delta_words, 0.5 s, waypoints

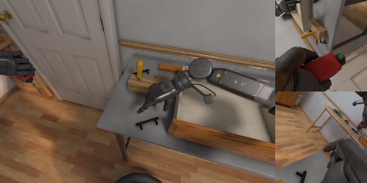R 59 450 279, -27 96 -7, -92 -28 -26, 72, tips 15 -12 123, 15 105 124, 7 44 74, -10 40 66, -22 39 60. L -426 320 396, -1 56 83, -96 -24 15, 15, tips 21 -32 123, 25 -75 126, 5 -50 112, -10 -38 102, -21 -41 100. Base. Head 5 48. Camera 583, 0 77 64, 100 0 0

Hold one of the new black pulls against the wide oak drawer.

R left 9 down 72 away 4 tipnear 11 ccw 5 tipright 19 close 1t500500500i500500501m500500500r500500500l500500500 L up 1 close 15t497473489i499512499m500507495r500506492l501502499 B500500500
